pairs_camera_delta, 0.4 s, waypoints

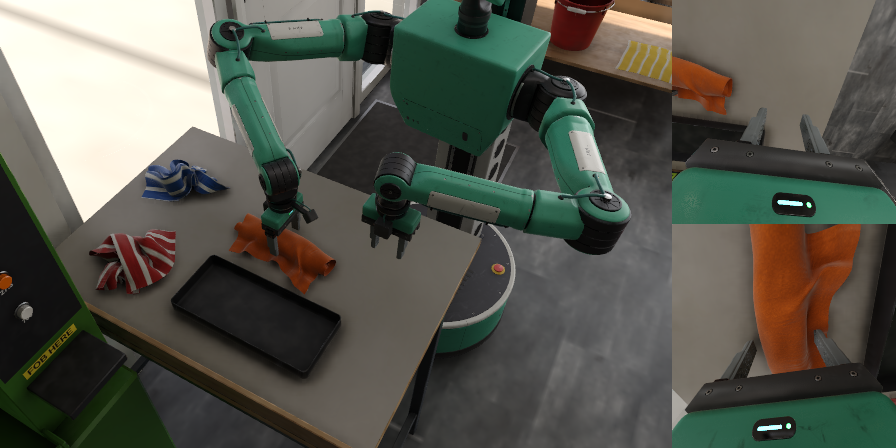R -125 34 1457, 0 66 75, -50 65 -57, 86. L 111 49 1270, 0 66 75, 86 38 -33, 50. Base. Camera 1941, 0 -66 -75

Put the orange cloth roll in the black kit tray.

R: position x=+1 y=+9 z=+11 rotation rx=-0.1 ry=+0.0 rz=+0.0 | L: position x=+0 y=+0 z=+0 | base forward=+0 left=+0 turn_left=+0.0
